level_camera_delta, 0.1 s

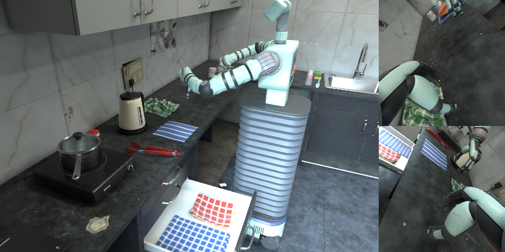R 203 640 1905, 0 100 0, -78 0 -62, 39, tips 13 14 104, 18 66 105, 3 65 105. L 5 641 1714, 1 100 0, -3 0 -100, 40, tips 13 -13 104, 18 -65 105, 3 -66 105. Base. Camera 1597, 1 45 89, 100 -2 0

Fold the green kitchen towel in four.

R501499500500500500501t500500500i500500500m500500500 L501499500500500500501t500499500i500500500m500500500 B533499500
